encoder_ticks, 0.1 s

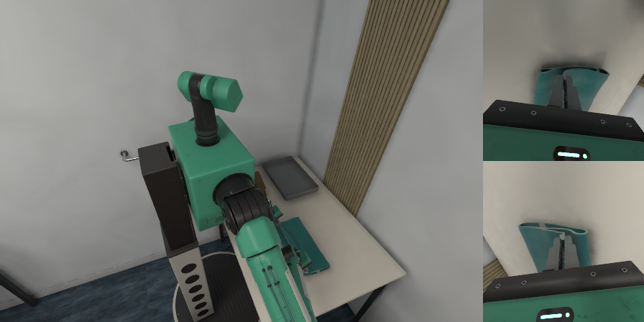R joints 2 57 -61 126 -4 -67 -10, 350 -269 38, 51 -4 -86, -86 6 -51, 5. L joints 28 21 -88 112 -2 -88 -5, 375 -1 38, 51 -4 -86, 86 -5 51, 4. Torso joints 724. Base. Camera -105 -644 1080, 31 72 -62, 91 -41 -2
2071,2697,1354,3480,1997,1289,1933,5,2363,2292,1050,3319,2025,1046,1992,4,724,0,0,2048

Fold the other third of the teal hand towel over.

2057,2699,1353,3480,1971,1298,1947,10,2356,2292,1041,3321,2005,1043,1999,14,724,0,0,2048
